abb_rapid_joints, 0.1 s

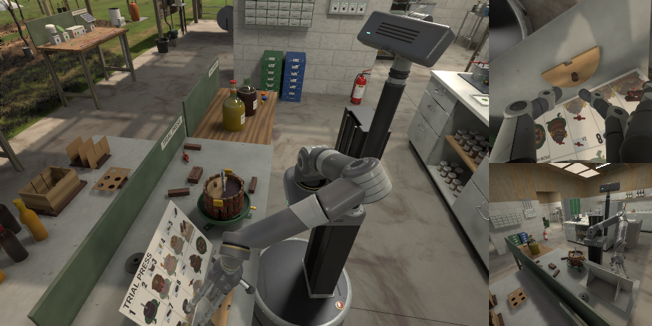R joints -100 58 -65 111 45 55 -57, 429 387 855, 19 -5 -98, 64 76 9, 30, tips 0 -28 176, 30 124 157, 0 26 178, -30 125 157. Torso joints 743. Base. Camera 370 878 1790, -2 -79 -61, -100 2 1
MoveAbsJ [-100.1,58.1,-64.6,110.6,44.8,55.4,-56.9], vmax, fine, tool0;
g_MoveTo 30.3;
Set_thumb [0.0,-27.8,175.6];
Set_index [30.3,124.3,157.2];
Set_middle [0.0,25.7,178.2];
Set_ring [-30.3,124.6,157.1];
Set_torso [743.1];
Set_base [0.0,0.0,0.0];

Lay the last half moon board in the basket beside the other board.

MoveAbsJ [-98.8,61.3,-63.2,103.8,37.8,60.7,-56.6], vmax, fine, tool0;
g_MoveTo 29.9;
Set_thumb [0.0,-27.6,175.7];
Set_index [30.3,124.2,157.3];
Set_middle [0.0,25.6,178.2];
Set_ring [-30.3,124.6,157.3];
